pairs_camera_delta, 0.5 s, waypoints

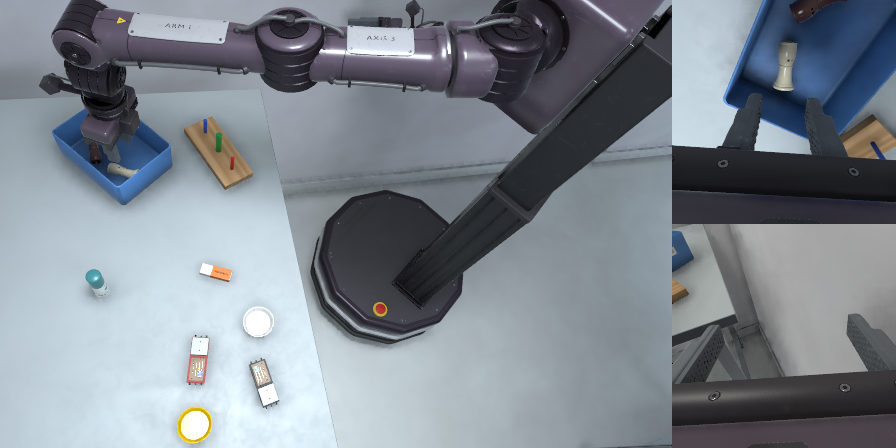R 34 -437 1218, -99 -7 13, 12 -87 48, 110. L -409 -147 965, -21 42 88, 24 -85 46, 38. Camera 1001, 22 -42 -88

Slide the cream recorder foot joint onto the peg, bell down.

R: position x=+0 y=-1 z=+1 rotation rx=+0.0 ry=-0.1 rz=+0.0 | L: position x=-24 y=+42 z=+93 rotation rx=-0.6 ry=+0.6 rz=+1.5
